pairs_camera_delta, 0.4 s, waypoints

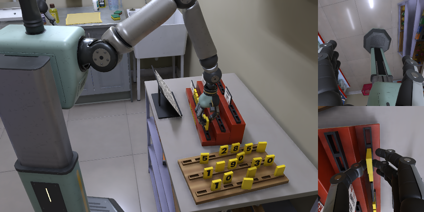R 220 63 1280, -1 82 57, -100 4 -7, 6, tips 0 -15 145, 23 18 147, 0 8 146, -23 18 147. L -554 -364 1319, 0 82 57, 100 5 -8, 126, tips 0 76 145, 23 -74 147, 0 -74 147, -23 -74 147. Base. Camera 890, 0 -82 -57

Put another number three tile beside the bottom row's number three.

R: position x=+0 y=+3 z=+4 rotation rx=+0.0 ry=-0.4 rz=+0.7 grip=-6 thumb thumb_x=+0 thumb_y=+4 thumb_z=-1 index index_x=+0 index_y=+1 index_z=+0 middle middle_x=+0 middle_y=-8 middle_z=-3 ring ring_x=+0 ring_y=+1 ring_z=+0 | L: position x=+1 y=+0 z=+0 | base forward=+0 left=+0 turn_left=+0.0
